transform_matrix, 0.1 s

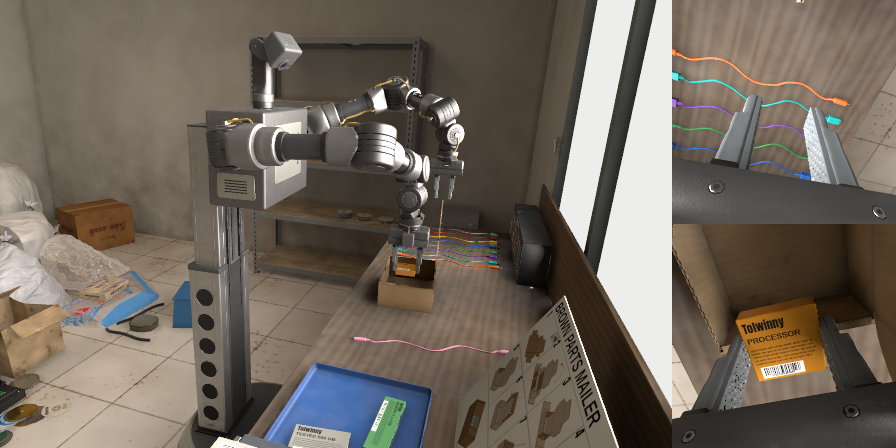R 525 -73 122, 0 0 -100, 100 3 0, 54. L 597 271 270, 0 0 -100, -100 -2 0, 35. Base. Camera 637 -1297 611, -25 93 -29, 96 27 3
right matrix: -0.027 1.000 -0.004 0.525 1.000 0.027 -0.003 -0.073 -0.003 -0.004 -1.000 0.122; gripper: 0.054
left matrix: 0.024 -1.000 -0.004 0.597 -1.000 -0.024 -0.001 0.271 0.001 0.004 -1.000 0.270; gripper: 0.035
base: 0.000 0.000 0.000

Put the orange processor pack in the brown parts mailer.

right matrix: -0.027 1.000 0.000 0.529 1.000 0.027 0.002 -0.042 0.002 0.000 -1.000 0.110; gripper: 0.050
left matrix: 0.024 -1.000 -0.004 0.597 -1.000 -0.024 0.000 0.270 0.000 0.004 -1.000 0.271
